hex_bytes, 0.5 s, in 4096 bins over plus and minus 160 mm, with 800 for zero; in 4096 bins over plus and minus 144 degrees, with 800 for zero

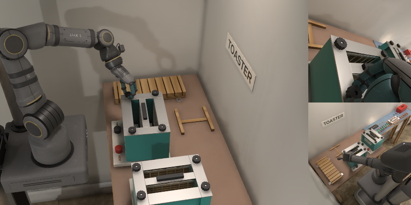R -92 840 1024, 0 100 0, 72 0 -69, 18, tips 13 24 104, 18 55 105, 4 54 104. Base. Camera 1009, 0 65 76, 100 0 0

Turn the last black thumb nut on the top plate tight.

8157FB804801802A65F6C800800800800800800800800800800800800
